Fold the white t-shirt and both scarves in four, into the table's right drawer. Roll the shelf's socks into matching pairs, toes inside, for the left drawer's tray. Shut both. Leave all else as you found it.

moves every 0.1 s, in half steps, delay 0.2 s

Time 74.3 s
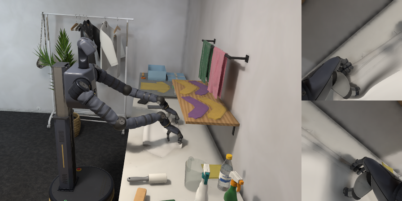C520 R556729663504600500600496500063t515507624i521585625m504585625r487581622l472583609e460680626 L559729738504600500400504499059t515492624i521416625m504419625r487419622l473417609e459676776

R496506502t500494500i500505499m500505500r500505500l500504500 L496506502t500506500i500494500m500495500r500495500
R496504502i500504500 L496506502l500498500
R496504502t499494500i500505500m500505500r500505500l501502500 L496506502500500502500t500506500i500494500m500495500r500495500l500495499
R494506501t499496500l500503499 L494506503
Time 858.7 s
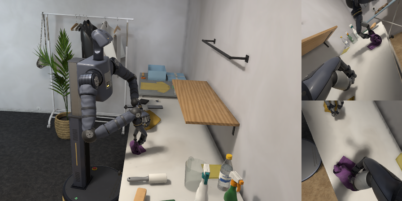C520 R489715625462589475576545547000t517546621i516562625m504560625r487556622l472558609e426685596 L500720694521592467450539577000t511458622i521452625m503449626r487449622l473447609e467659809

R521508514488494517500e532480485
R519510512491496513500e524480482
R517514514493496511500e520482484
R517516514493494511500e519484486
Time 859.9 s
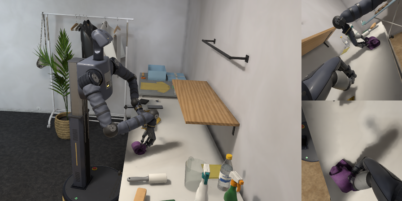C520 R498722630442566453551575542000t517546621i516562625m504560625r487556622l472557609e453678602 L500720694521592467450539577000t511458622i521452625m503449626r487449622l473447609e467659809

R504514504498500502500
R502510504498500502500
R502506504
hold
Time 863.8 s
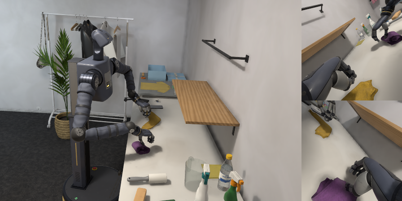C520 R505719635522596518574471560031t515524624i521570625m504570625r487570621l472572609e406678584 L503707720532591474429541557000t511458622i521452625m503449626r487449622l473447609e453641824

L502502520498494500500
L501504506498498500500
hold
L502504504
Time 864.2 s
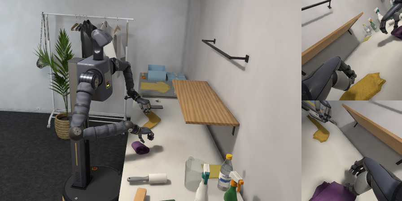C520 R505716635526594521573467560031t515524625i521570625m504569625r487570621l472572609e405677583 L504706728535591476425542550000t511458622i521452625m503449626r487449622l473447609e452637826

hold
hold
hold
R499502508
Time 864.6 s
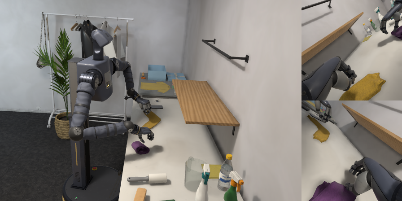C520 R505716635525594521573467560031t515524625i521570625m504569625r487570621l472572609e405677583 L504706728535591476425542551000t511458622i521452625m503449626r487449622l473447609e452637826

hold
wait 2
R497490508504500496500i500499500e478480480 L502504536498490498500
R497480510507500491500t500501500r501498500l500498500 L505502569498480498500
R496478520507498491500t500507498i500496499m500498499 L504502583498476496500
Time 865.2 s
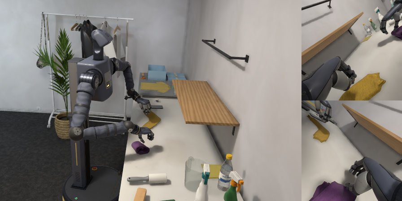C520 R505715635527594522573465559031t515524625i521570625m504569625r487570621l472572609e404677583 L504706730536591477424542549000t511458622i521452625m503449626r487449622l473447609e451635826

R501482532505498494500t500504500i500496500m500496500r500497500l500497500 L504504581496476496500
R505484553504498496500t501509498i500496499m500498499r500497500l500497500 L504506583496474496500
R509484573504498496500t502518495i500491498m500496499r500495500l500495500 L506508585498474496500
R509486593504498496500t499500500i500499500m500499500 L506508585500476496500
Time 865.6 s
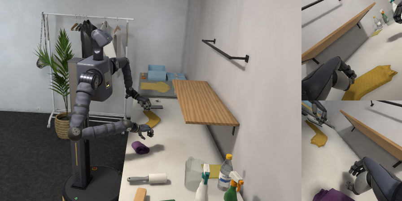C520 R505710641532591526570459558022t515529624i521566625m504567625r487567621l472569609e404679585 L505705747541589483417545534000t511458622i521452625m503449626r487449622l473447609e448626829

R510486605503498494500t500506499i500496500m500497500r500496500l500496500 L504508583498476496500
R509490609503498494500t499493503i500502501m500499501l500497500 L502510579498474496500
R510494607504498496500t500499502i500498501m500496501r500496500l500496500 L503510573498476496500
R508498599502498496500i500498501m500496501 L506510565500478498500
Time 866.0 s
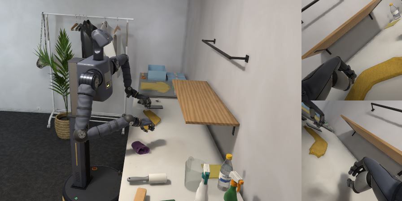C520 R508707661535589529568455557011t516537623i521562625m504564625r488562621l472564610e408690601 L507706764546588490414547518000t511458622i521452625m503449626r487449622l473447609e446619830

R505504593t500501500i500496500m500495500r500497500l501497500e499520548 L505510557500482498500
R503510597t500508498i500496499m500497499e497518552 L503512553500484498500
R502514603502500500500t501516494i500492497m500496498r500498500l500498500 L503516551500488500500
R504518605t500503499i500498499m500499499e511504529 L505520549500490500500
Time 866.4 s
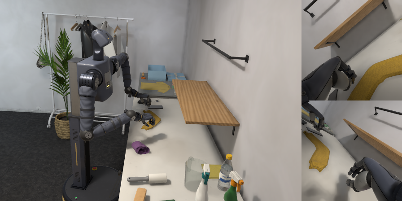C520 R510706682536588530567453557008t515536624i521559625m504559625r488559621l473561610e412697619 L508708776548588497413548505000t511458622i521452625m503449626r487449622l473447609e446617830

R502522605500498500500t501508497i500495498m500497499r500498500l500498500e524500506 L506522547500490500500
R502526601t500494502i500503501m500501501e528498497 L504522543500488500500
R501528595t501506498i499497499m500498500r500497500l500497500e517500512 L504524539500488500500
R502530585t499495503i500502502m500499501l500496500 L503528534498490500500
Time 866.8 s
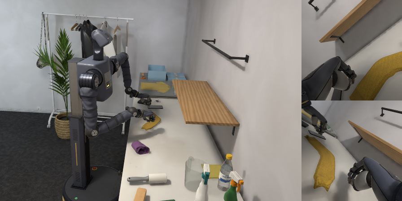C520 R510710704536588531566453558000t516544622i521555624m504557624r488557621l472559610e418698631 L508711786548588501412548498000t511458622i521452625m503449626r487449622l473447609e446617830

R499532570t499498502i500499501m500496500r500495500l500495500 L501530528500490498500
R499532548i500498501m500496501 L502530520500490498500
R501532528500498500500t500502501i500495500m500496500 L503530512500490500500
R503536512i500495500m500496500 L502534504
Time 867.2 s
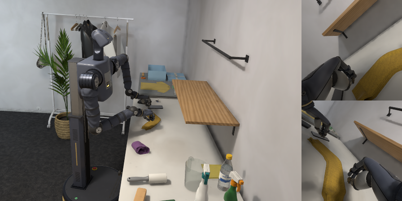C520 R510716719536588531566453558000t515540624i521556625m504554625r488552622l472554610e419698642 L509717792548588504413548492000t511458622i521452625m503449626r487449622l473447609e446621830

R502538504t501504499i500498499m500499499 L502540502
R500540502t502517493i499491496m500495498 L502542502
R500540504t504531484i499483492m501491496 L500540502
R502536502t503523489i499486494m501493497 L500536502
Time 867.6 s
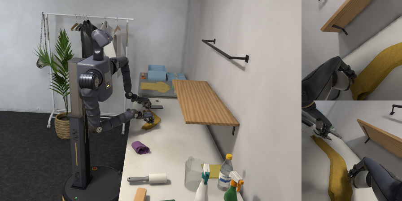C520 R511723720535588531566453559000t515543624i521553625m504551625r488551621l472553610e419698642 L509724792547588506413548489000t511458622i521452625m503449626r487449622l473447609e446628829

R502530500t502513495i501491497m500497499 L502530502
R502524500t502503499i504495499m500499500 L502524502
R500518502t501500500i501497499m499500500r500496500l500498500 L502518502t502492498i500508497m501506498r500504500l500504500
R500512504t502514494i499490496m500496498l500496500 L500514502t504476489i498517492m501510495
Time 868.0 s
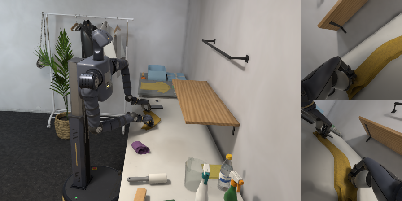C520 R511729720535588532566453559000t515545623i521554626m504550625r488551621l472553610e419698642 L509729792548588506413548489000t511458622i521452625m503449626r487449622l473447609e446634828

Rt504528484i498481491m501492495r500496500 Lt508463478i497524487m502514493
Rt506535478i498477488m502489494 Lt508464476i496523487m502515491
Lm503515492
Rt505531481i496478489 Lt509467477
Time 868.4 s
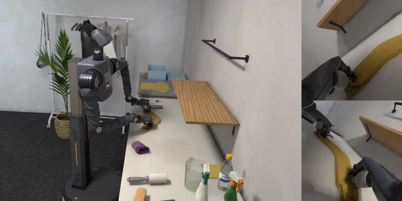C520 R510730720535588532566452559000t515550621i523553625m505549624r488547622l472549610e419698642 L509730792548588506413548489000t511452621i520457623m502449626r487453622l473451609e447635828

Rt504531480m497491495 L500508504
hold
R502506502 Lt509466478
R505506494500502500500m500490495 L505508494t510466478
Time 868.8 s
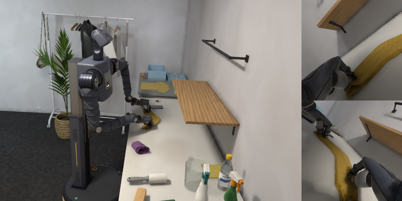C520 R510730720535588532566452559000t515551621i522554626m505549624r488547622l472549610e419698642 L509730792548588506413548489000t511452620i520458623m504448627r487453622l473451609e447634828

R510506485 L509508487
R512506479t506529481 L512508479i497518489
R512506477 L514508477
R512506479 L514508477498502500500
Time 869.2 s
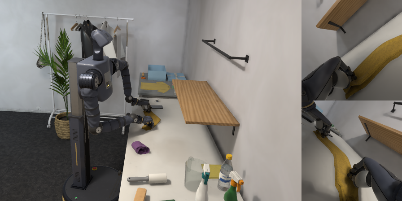C520 R512730717536588531566452558000t514551621i522553626m504549624r488547622l472549610e420698640 L510730789548588506413548489000t512451621i521458623m504448627r487453622l473451609e447636827

R512506479 L514508477
R512506479500502500500 L514508479500502500500
R512506479 L514508479
R512506479 L514508477
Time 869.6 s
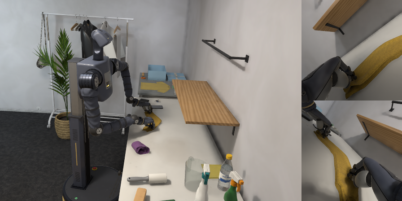C520 R514730712536588531566452558000t514551621i522553626m504549624r488547622l472549610e421698635 L513730784548588505413548490000t512451621i521458623m504448627r487453622l473451609e447638827

R512506479 L514508477
R512506479500502502500 L514508477498502500500e513518491
R512506479 L512508477
R512506479 L512508477
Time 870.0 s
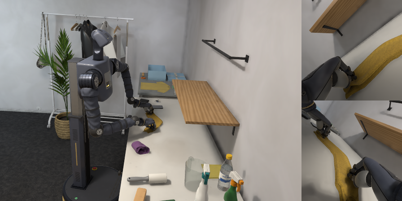C520 R516730707536588531567452557000t514551621i522553626m504549624r488547622l472549610e423698631 L515730779548588505413548491000t512451621i521458623m504448627r487453622l473451609e449641825

R512506477 L514508477500502502500
R512506477500502500500 L514508477
R512506479 L514508477
R512506479 L514508479
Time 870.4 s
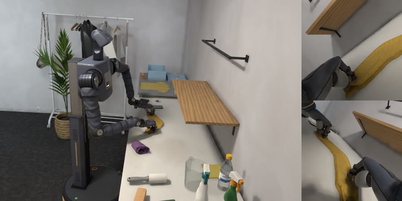C520 R518730702536588531567452557000t514551621i522553626m504549624r488547622l472549610e424697627 L518730774548588505413548491000t512451621i521458623m504448627r487453622l473451609e450644824

R512506479 L514508479498502500500
R512506479498502500500 L514508477
R510506479 L512508477500502500500
R507506487 L509508487
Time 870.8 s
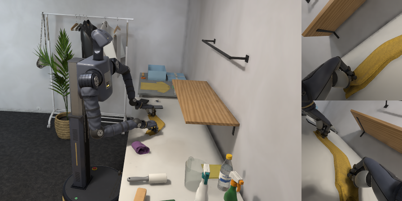C520 R520730697537588530568452556000t514551621i522553626m504549624r488547622l472549610e426696623 L521730769548588504413548492000t512451621i521458623m504448627r487453622l473451609e451647823

hold
L502508500
hold
hold
hold
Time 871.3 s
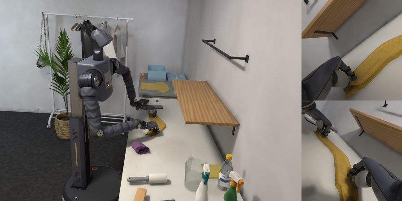C520 R521730695537588530568452556000t514551621i522553626m504549624r488547622l472549610e426696621 L522730767548588504413548492000t512451621i521458623m504448627r487453622l473451609e452648822

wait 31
Re502488454
Re516482439 Lm502516491
Re527474430
Re529470428 Lm502516491
Re529470432
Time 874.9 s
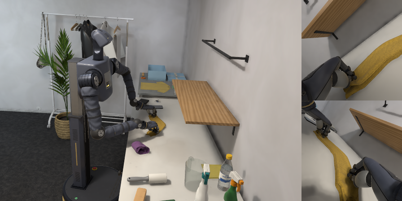C520 R521730695537588530568452556000t514551621i522553626m504549624r488547622l472549610e430694617 L522730767548588504413548492000t512451621i521458623m503449626r487453622l473451609e452648822

Re528470436
Re526468440 Li497519488
Re526466444
R502506500e519470448 L502508500
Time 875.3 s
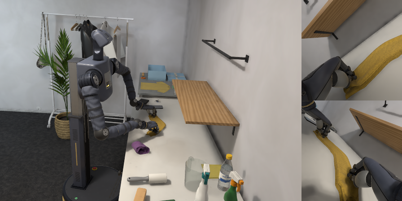C520 R521730695537588530568452556000t514551621i522553626m504549624r488547622l472549610e438689610 L522730767548588504413548492000t512450621i521457623m503449626r487453622l473451609e452648822

R501506490500504502500e496482455 L511508495500504500500
R500504482500508502500e474492461 L519508486500508500500
R498506480500510500500e463498466 L524508480500510500500
R498506478500510500500e461500466 L524508480498510500500
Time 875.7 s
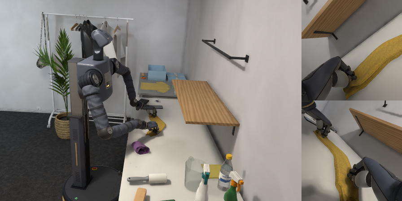C520 R521730693537588529569453555000t514551621i522553626m504549624r488547622l472549610e440686606 L523730766548588503413548494000t512450621i521458623m503449626r487453622l473451609e453649821

R498506478500510500500 L522508480498510500500
R498506478500510500500 L522506480500510500500
R498506480500510500500 L524508480500510500500
R498506480500510500500 L524508480498510500500
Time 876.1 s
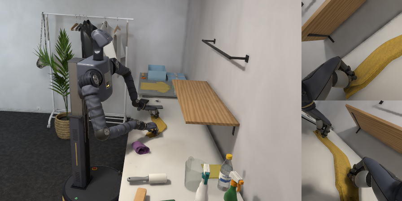C520 R520730688540588527572452550000t514551621i522553626m504549624r488547622l472549610e435688605 L527730761548588500412548500000t512450621i521458623m503449626r487453622l473451609e454650820

R498506482500510502500 L522506478498510500500
R498506482498510502500t506529481 L520508478500510500500
R498506482498510500500 L520508480500510500500
R498506482500510500500 L520506480500510500500
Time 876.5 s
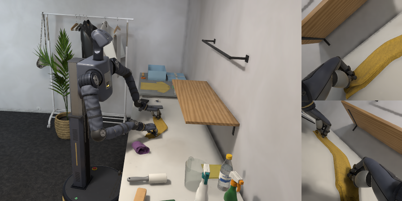C520 R519730684541588524576452544000t514551621i522553626m504549624r488547622l472549610e430689605 L532730756548588496413548506000t512450621i521458622m503449626r487453622l473451609e456652818

R496504483500510500500 L520506478498510500500
R496504483500510500500 L520508478498508500500
R495506485500510500500 L520508480500508500500e524514482
R495506485500510502500 L518506478500510500500
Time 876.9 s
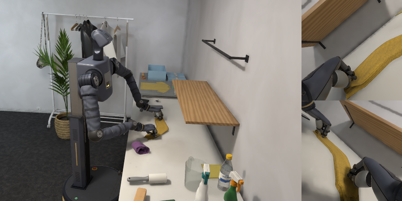C520 R518730680543588521579452539000t514551621i522553626m504549624r488547622l472549610e425691605 L536730751548588493413548512000t512450621i521458622m503449626r487453622l473451609e458654817

R497504488498510502500 L518508478500510500500
R497506488498510500500 L518508478498510500500
R495506489500510500500 L518506480498510500500
R495504489500510500500 L516506477498510500500
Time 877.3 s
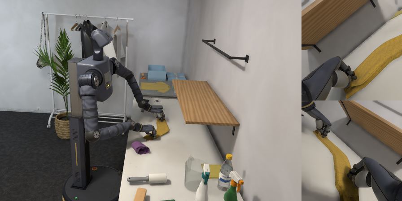C520 R517730676544588518581453534000t514551621i522553626m504549624r488547622l472549610e420692606 L539730746547588490414548518000t512450621i521458622m503449626r487453622l473451609e461655815

R495504491500512500500 L518508476500512500500
R493504493500514500500 L518508478500514500500
R490506495500514500500 L518506478498514500500
R491506493500516500500 L518506478498514498500
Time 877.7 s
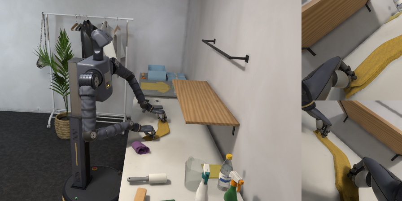C520 R515730673545588514584452527000t514551621i522553626m504549624r488547622l472549610e415694610 L542730740546588486416548526000t512450621i521458622m503449626r487453622l473451609e464657813

R488504495500516500500 L518508476500514498500
R484504494500514500500 L518508476500514500500
R482506494500514500500 L520508476498516500500
R482506494500516500500e460494494 L520508476498516500500
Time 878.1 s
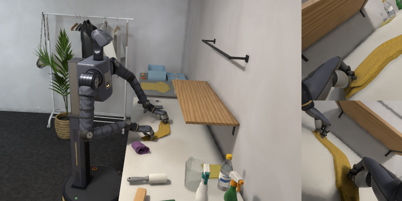C520 R513730672547588510586452517000t514551621i522553626m504549624r488547622l472549610e408695615 L546730734544588482419548534000t512450621i521458622m503449626r487453622l473451609e466658810

R482504496498516502500e460494494 L518508476498514500500
R482504496498516502500 L516508475498514500500
R480506496500516500500 L516508475498516500500
R478506498500514500500 L516510475498516500500
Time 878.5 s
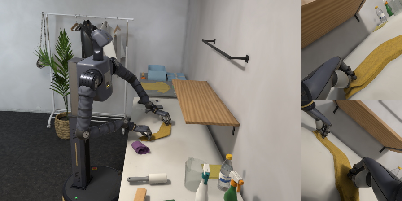C520 R508730670547588504588453508000t514551621i522553626m504549624r488547622l472549610e401696620 L549730728542588477423548543000t512450621i521458622m503449626r487453622l473451609e468660807

R478504498500514500500 L513510473498514498500
R478504498500516500500 L512510475498514498500
R478506498500516500500e465492491 L510510475498516500500
R478506500500514500500e471490483 L508510475498516500500
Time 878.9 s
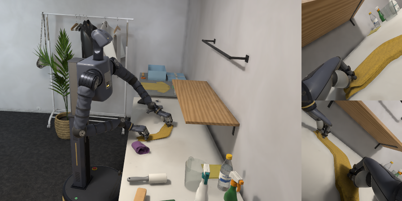C520 R504730668548588499588452498000t514551621i522553626m504549624r488547622l472549610e394696627 L552730722539588472429548551000t512450621i521458622m503449626r487453622l473451609e470663804

R478506500498514500500e469490487 L507510473498516500500
R478504500500514500500 L504512476498514500500
R478504500500514500500 L500512476498514500500
R476504502500512502500 L498512478498514500500
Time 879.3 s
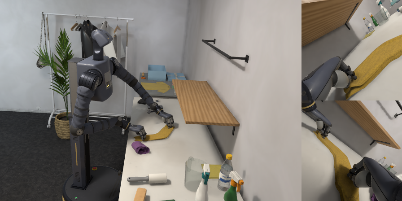C520 R499730668548588493587452489000t514551621i522553626m504549624r488547622l472549610e390695630 L553730716536588469434547559000t512450621i521458622m503449626r487453622l473451609e471666801

R476504502500512502500e472490481 L498512478498512500500
R474504501500512500500e477490472 L498510478498512500500
R474506501498512500500e481490466 L494510477498512500500
R472506501500512500500e477488472 L490512477498512500500
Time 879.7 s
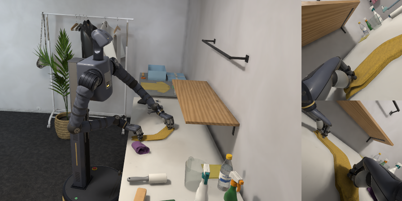C520 R493730667546588490586452480000t514551621i522553626m504549624r488547622l472549610e386694633 L552730711533588466440547564000t512450621i521458622m503449626r487453622l473451609e471668798

R470504503500512500500e472488477 L488514477498514500500
R467504505500510500500e477490470 L486512479498514500500
R470506503500510500500e484490462 L486512479498512502500
R470506501500512502500e481488470 L484512478500512502500
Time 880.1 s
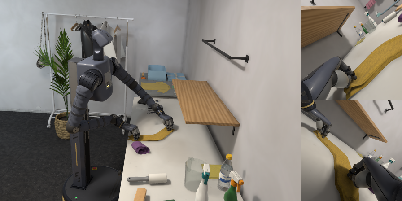C520 R487730667546588485584452473000t514551621i522553626m504549624r488547622l472549610e383694633 L549730706530588463446548569000t512450621i521458622m503449626r487453622l473451609e471670796

R468504503500512502500 L484512480500512500500
R469504505498510500500 L483512484500510500500
R482504504498506500500 L489512491
hold
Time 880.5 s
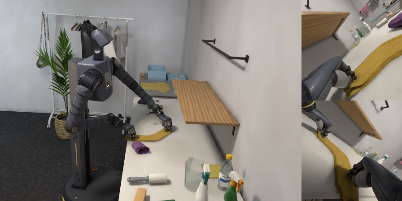C520 R480730667544588482581452467000t514551621i522553626m504549624r488547622l472549610e380692634 L545730701526588460452548574000t512450621i521458622m503449626r487453622l473451609e472670795

L504512502498502502500
hold
hold
Rt506529481 L502512502500500500500
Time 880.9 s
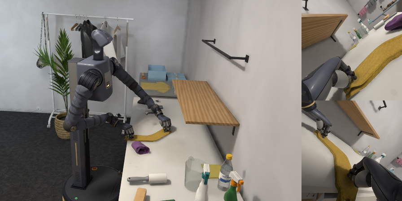C520 R478730667544588481581452466000t514551621i522553626m504549624r488547622l472549610e379692634 L543730700525588460453548574000t512450621i521458622m503449626r487453622l473451609e471671795

hold
R502506500
R502508500 L504512504
hold
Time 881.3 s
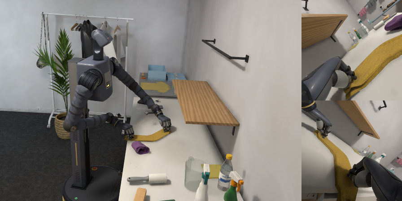C520 R478730667544588481581452466000t514552621i522553626m504549624r488547622l472549610e379692634 L543730700526588460453548574000t512450621i521458622m503449626r487453622l473451609e472671795

hold
hold
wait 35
R502496502 L504502502
R502488502 L504492502
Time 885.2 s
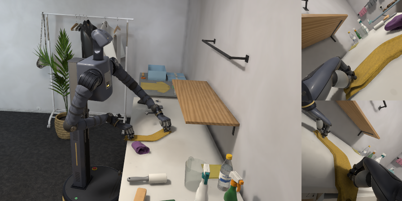C520 R478730667544588481581452466000t514552621i522553626m504549624r488547622l472549610e379692634 L543730700526588460453548574000t512450621i521458622m503449626r487453622l473451609e471671795

R502484502 L506484505
R500484502 L508482505498500500500
R498486502 L508482505
R498488502 L506486503
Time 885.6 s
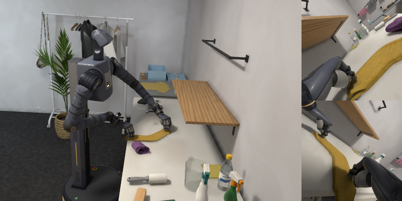C520 R479726667544588481581452466000t514552621i522553626m504549624r488547622l472549610e379692635 L544725700526588460453548574000t512450621i521458622m503449626r487453622l473451609e474666798

R496490502499496494500t504519489i498483492m501495497r500503500l500503500 L503488506t508470480i499514492m502513492r500496500l500496500
R490492503497490490500t501501498i499494498m500502500r500506500l500505500 L497488510t506476486i500510495m501510494
R478494504497488488500t500481502i501509501m499510501r499517502l499517501 L490488521500498500500t504483490i501506497m501508495
R470494503497488486500t500486502i504502501m499508502r500507500l499507500 L481488528t504491495i503502499m502506497
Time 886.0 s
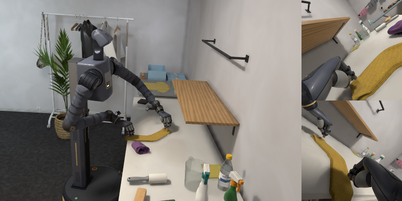C520 R478723667548586481580449469000t514550621i518556626m504549624r488549621l472551609e377691632 L543721701526588460453547575000t511450620i520457623m502448626r487450622l473448609e477660801

R464494502495488485500t499478502i502510500m499514502r500509499l500509500 L476488538t502500499i503498501m503504498
R462494502495488485500t500491501i501504500m500506501r500502499l501502499 L472488541498500502500t499508502i500493503m502502500
R459496504495486485500t500487501i500511499m500512500r500510500l499511500 L471488547498500500500
R462498502495486485500t501496501i499504500m501505500r500505500l501505499 L473486550498498498500m500502499
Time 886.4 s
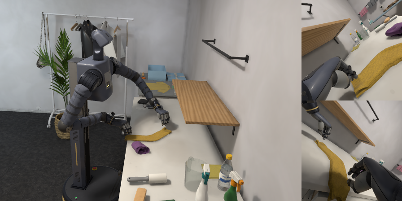C520 R471721668558580484577440478016t514531623i522563627m503561626r487561621l472563610e372688624 L536717708525589462452545575000t513450620i524454624m503448626r487449622l473447609e474653808

R466500503497488488500t501489501i499510500m501511500r500511500l500510500 L471488549i501497501m500502499
R472500501497488488500t501497501i500502500m501503500r500504500l501504500 L477486552498498498500t498505501i502497501
R480502502497488488500t500490500i500510499m500510499r500511500l500511500 L479492550
R486506503497490488500t500499500i500501499m500502499r500503500l501503500 L485494553498498496500
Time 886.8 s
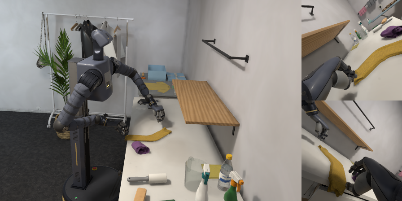C520 R463719668567573488572432487035t515522624i521571626m504571626r487570622l472572610e370684616 L527716718524591465450542576000t513452620i523453624m503448626r487449622l473447609e466647816

R492512501497492490500t500492500i499508499m500508500r500509500l500509500 L477502554498500496500i502496501
R496514502499492494500t500498500i500502499m500502500r500503500l500503500 L472506560498500496500
R498516502500494496500t500493500i500507500m500507500r500508500l500507500 L472510556498500498500t498505501
R498516502501496494500i500505500m500505500r500505500 L487502551496500496500
